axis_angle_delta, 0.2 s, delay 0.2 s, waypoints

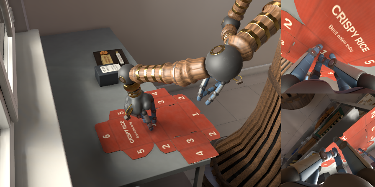R 337 65 836, 36 25 -90, 81 38 44, 0, tips 0 27 160, 32 5 189, -1 35 190, -32 4 190. L 632 263 819, -25 -11 -96, 88 40 -28, 0, tips 0 -27 161, 32 -9 189, -1 -38 191, -25 -5 188. Base. Camera 591 1298 1675, 5 -83 -56, -100 -6 0

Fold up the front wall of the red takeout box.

right position: -0.6 0.4 -5.4; rotation: 0.53 -0.85 -0.09 5.9; thumb: 0.0 0.1 -0.1; index: 0.0 0.0 0.0; middle: 0.0 -0.1 0.0; ring: -0.1 -0.1 0.0
left position: -0.3 0.0 -1.0; rotation: 0.47 -0.84 -0.26 0.2; thumb: 0.0 -0.1 -0.1; index: 0.1 1.0 0.1; middle: 0.0 0.4 -0.1; ring: -1.3 0.3 0.1
base: 0.0 0.0 0.0
